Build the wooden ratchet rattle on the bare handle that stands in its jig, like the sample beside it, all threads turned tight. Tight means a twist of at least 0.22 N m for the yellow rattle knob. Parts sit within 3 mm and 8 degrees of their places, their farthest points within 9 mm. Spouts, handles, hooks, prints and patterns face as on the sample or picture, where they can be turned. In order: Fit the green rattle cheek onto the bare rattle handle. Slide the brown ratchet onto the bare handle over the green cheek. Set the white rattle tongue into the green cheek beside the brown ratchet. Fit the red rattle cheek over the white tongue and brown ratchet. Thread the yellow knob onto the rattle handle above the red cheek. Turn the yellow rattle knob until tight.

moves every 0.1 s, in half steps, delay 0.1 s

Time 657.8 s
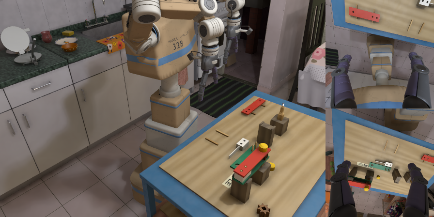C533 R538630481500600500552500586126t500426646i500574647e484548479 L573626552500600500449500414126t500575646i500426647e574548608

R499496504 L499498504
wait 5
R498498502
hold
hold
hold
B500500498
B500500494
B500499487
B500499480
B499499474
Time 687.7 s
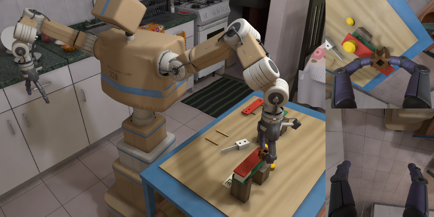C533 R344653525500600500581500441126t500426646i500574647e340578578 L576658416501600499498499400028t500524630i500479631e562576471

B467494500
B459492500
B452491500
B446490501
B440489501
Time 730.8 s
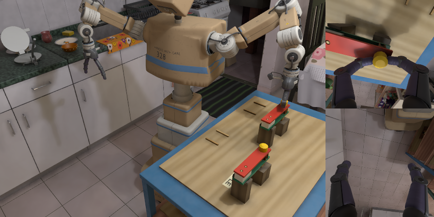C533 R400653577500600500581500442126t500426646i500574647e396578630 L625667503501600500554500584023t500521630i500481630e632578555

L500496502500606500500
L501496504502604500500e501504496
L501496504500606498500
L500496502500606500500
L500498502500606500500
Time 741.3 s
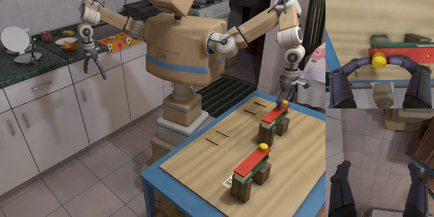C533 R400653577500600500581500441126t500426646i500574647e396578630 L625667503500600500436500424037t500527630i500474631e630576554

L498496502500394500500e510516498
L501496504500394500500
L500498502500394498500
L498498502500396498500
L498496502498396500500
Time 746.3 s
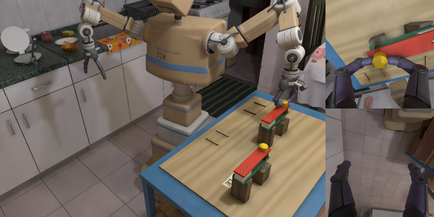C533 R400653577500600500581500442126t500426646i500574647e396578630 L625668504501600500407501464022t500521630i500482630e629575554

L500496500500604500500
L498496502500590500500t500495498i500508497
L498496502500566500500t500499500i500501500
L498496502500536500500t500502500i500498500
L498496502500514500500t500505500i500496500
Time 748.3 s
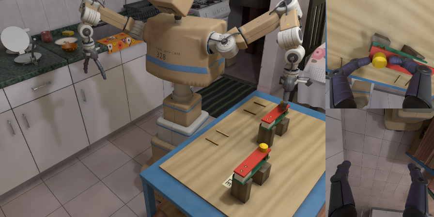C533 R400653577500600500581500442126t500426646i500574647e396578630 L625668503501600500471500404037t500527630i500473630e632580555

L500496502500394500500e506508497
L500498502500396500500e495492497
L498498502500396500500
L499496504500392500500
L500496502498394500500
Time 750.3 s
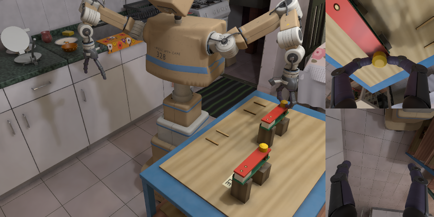C533 R400653577500600500581500441126t500426646i500574647e396578630 L625668504501600500483500599027t500522631i500478631e633580554

Lt500499498i500505498
Lt500494497i500510495
L498498502500524500500t500488494i500518490
L498496502500564500500t500483491i500525484
L498496502500594500500t500483490i500525483
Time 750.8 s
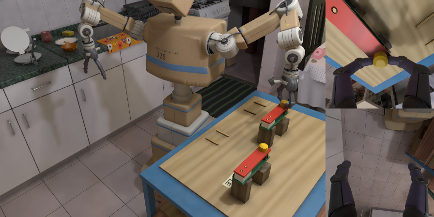C533 R400653577500600500581500442126t500426646i500574647e396578630 L625668503501600500497500600024t500522629i500482629e633580554

L501496504500604500500t500480490i500527483
L501496504500606500500
L500496502500604500500i500528482
L500498502500604500500t500481489
L500498502500606500500
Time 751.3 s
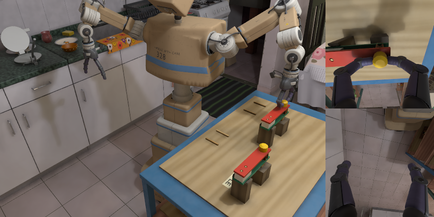C533 R400653577500600500581500441126t500426646i500574647e396578630 L625668503501600500574500567023t500521630i500481630e631577554

L500498502500606500500e497496496
L500498502500606500500e503506495
L500498502500604500500
L500498502500604498500
L500498502500608498500e495494497
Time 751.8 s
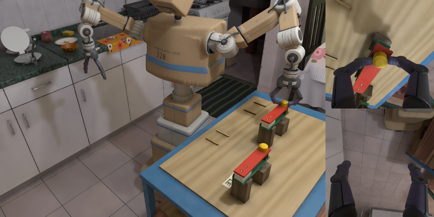C533 R400653577500600500581500442126t500426646i500574647e396578630 L625668503500600500594500466023t500521630i500481630e630576554

L502496502500606500500e506510499
L502496502500606500500
L502498502500604498500
L500498502500606498500
L500498502500606500500e502502500
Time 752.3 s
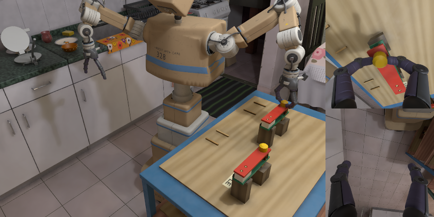C533 R400653578500600500581500441126t500426646i500574647e396578630 L625668503501600500522500403023t500521630i500481630e630575554

L500498502500606500500e510514502
L502496502498606500500
L500496502500606500500
L500498502500604500500
L500498500500598500500e506508499
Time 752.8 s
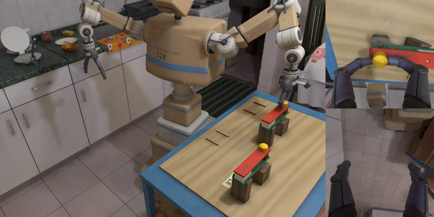C533 R400653578500600500581500441126t500426646i500574647e396578630 L625668504501600500430501428023t500521630i500481630e630575554

L500496502500586500500
L500498500500570500500
L500498500500554500500
L500496500500536502500
L500496500500518502500
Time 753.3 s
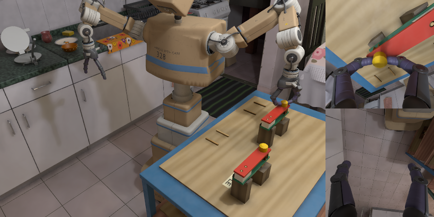C533 R400653577500600500581500442126t500426646i500574647e396578630 L625668504501600500401501486024t500521630i500480631e630575554

hold
hold
L500498502498520500500
L500498502498534500500
L500496502500524500500
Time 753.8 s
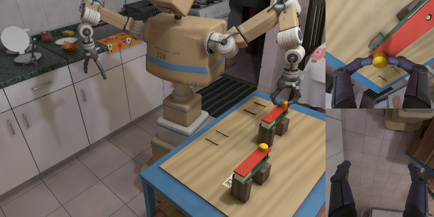C533 R400653577500600500581500442126t500426646i500574647e396578630 L625668503500600500400500499023t500521630i500481631e629575554

hold
hold
L498496502500520500500e502504500
L498496502500534500500
L501496504500526500500
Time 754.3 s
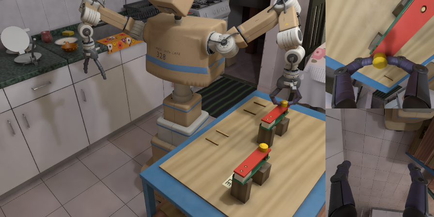C533 R400653577500600500581500441126t500426646i500574647e396578630 L625668503500600500401500515022t500520630i500481631e629575554

hold
hold
hold
L501496504500480500500
L501494504500462500500t500486492i500523486
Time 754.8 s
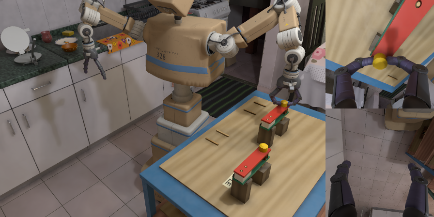C533 R400653577500600500581500442126t500426646i500574647e396578630 L625668503500600500402500520022t500520630i500482630e629575554

L499494504498472500500t500495498i500509497
L499494504t500501500i500499500
Lt500503500i500497500
Lt500505500i500496499
L501496504t500509500i500491499
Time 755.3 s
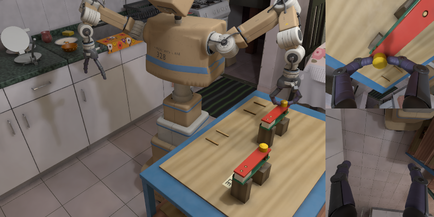C533 R400653577500600500581500442126t500426646i500574647e396578630 L625668503500600500400500504027t500523630i500479631e630575554

Li500491499
Lt500503500i500495500
hold
Li500501500
Lt500499500
L498490502t500505502i500493505
L496474501t500508505
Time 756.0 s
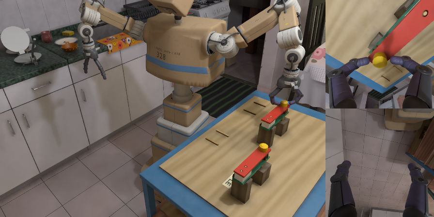C533 R400653577500600500581500441126t500426646i500574647e396578630 L625668503500600500400500504041t500529630i500472631e630575554

L485458494t500507505e497496496
L465450483500498500500e498498484
L449446473e488488472
L440448467
L436450463500498500500
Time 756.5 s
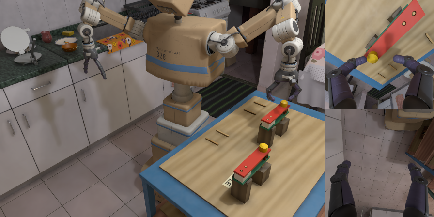C533 R400653577500600500581500441126t500426646i500574647e396578630 L620659500501600499400501503055t500537635i500465636e628573552

L438456467
L445460470
L458470478
L474480486
L489490496
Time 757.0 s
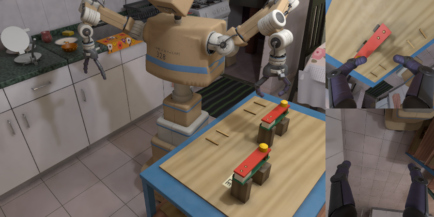C533 R400653577500600500581500442126t500426646i500574647e396578630 L603647491501600500400501502055t500537636i500465636e620567543

hold
hold
hold
hold
hold
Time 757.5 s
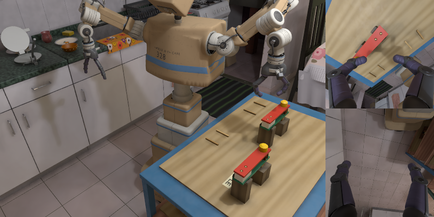C533 R400653577500600500581500441126t500426646i500574647e396578630 L601646490501600500400501502055t500537636i500465636e619567542

hold
hold
hold
hold
hold
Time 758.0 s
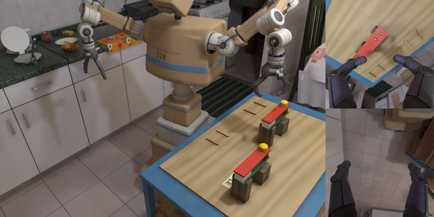C533 R400653577500600500581500442126t500426646i500574647e396578630 L601646490501600500400501502055t500537636i500465636e619567542

done
